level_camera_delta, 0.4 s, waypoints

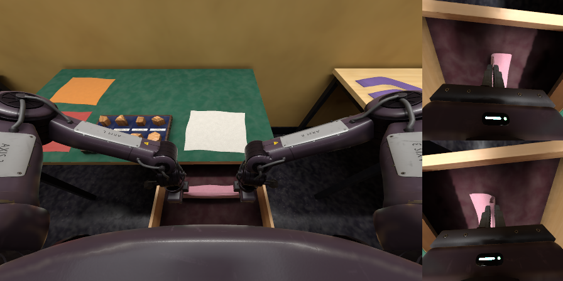R 130 650 183, 0 100 0, 1 0 -100, 8. L -129 650 181, 0 100 0, -1 0 100, 2. Base. Head 0 54. Camera 1389, 0 82 58, 100 0 0

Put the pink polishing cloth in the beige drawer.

R500517477500500500496 L500518477500500500498 E499500
